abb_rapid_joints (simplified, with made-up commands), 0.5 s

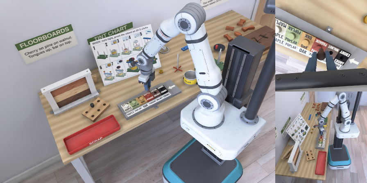R joints 75 15 131 1 34 -6, 157 -366 111, 1 0 -100, -94 -34 -1, 22. Torso joints 523. Base. Camera 740 399 1119, -38 -57 -73, -76 64 -10
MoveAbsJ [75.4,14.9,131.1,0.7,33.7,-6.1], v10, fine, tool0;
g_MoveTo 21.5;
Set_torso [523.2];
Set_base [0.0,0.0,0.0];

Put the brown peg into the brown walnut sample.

MoveAbsJ [81.2,14.7,135.9,-0.1,29.2,-10.8], v150, fine, tool0;
g_MoveTo 0.5;
Set_base [-0.2,0.0,0.0];
